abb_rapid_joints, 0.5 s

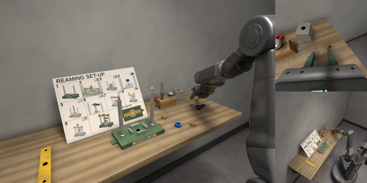R joints -21 28 87 8 22 -11, 652 166 57, 63 29 -72, 42 -91 0, 42. Torso joints 257. Base. Camera -289 275 435, 90 26 -35, 26 -96 -4
MoveAbsJ [-20.5,27.5,87.1,8.2,21.5,-10.6], vmax, fine, tool0;
g_MoveTo 41.9;
Set_torso [257.4];
Set_base [0.0,0.0,0.0];

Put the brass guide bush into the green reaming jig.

MoveAbsJ [-16.5,32.6,79.5,14.0,24.8,-18.7], vmax, fine, tool0;
Set_base [0.1,0.0,0.0];
